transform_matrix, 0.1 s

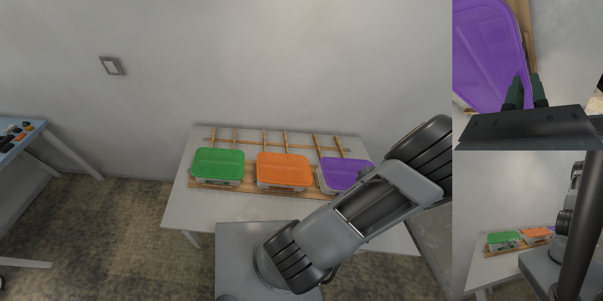R 288 -383 97, 7 -1 -100, -99 13 -7, 18. Base. Head -2 52. Camera 15 164 724, 61 -2 -79, -3 -100 0
matrix: -0.134 -0.989 0.069 0.288 -0.991 0.134 -0.010 -0.383 0.000 -0.070 -0.998 0.097; gripper: 0.018
base: 0.000 0.000 0.000
head: -0.035 0.910

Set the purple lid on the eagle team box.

matrix: -0.134 -0.989 0.070 0.288 -0.991 0.134 -0.010 -0.383 0.001 -0.071 -0.998 0.097; gripper: 0.020
head: -0.037 0.910
